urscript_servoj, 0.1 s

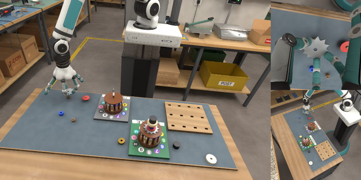R joints 47 47 104 0 29 -92, 415 -375 70, 0 0 -100, 70 72 0, 42, tips 0 -29 146, 99 -32 140, 15 25 146, -15 25 146, -101 -33 139. Torso joints 819. Base. Camera 1102 -19 639, -80 0 -60, -6 99 8
servoj([0.8120, 0.8221, 1.8157, -0.0018, 0.5012, -1.6082])
rq_move(187)
set_thumb([0.000, -0.029, 0.146])
set_index([0.099, -0.032, 0.140])
set_middle([0.015, 0.025, 0.146])
set_ring([-0.015, 0.025, 0.146])
set_little([-0.101, -0.033, 0.139])
set_torso([0.819])
set_base([0.000, 0.000, 0.0000])

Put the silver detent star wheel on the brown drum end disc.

servoj([0.7513, 0.7151, 1.9076, -0.0027, 0.5189, -1.5469])
rq_move(211)
set_thumb([0.000, -0.014, 0.139])
set_index([0.095, -0.030, 0.142])
set_middle([0.009, 0.013, 0.140])
set_ring([-0.009, 0.014, 0.141])
set_little([-0.096, -0.032, 0.142])
set_base([0.000, 0.000, 0.0001])
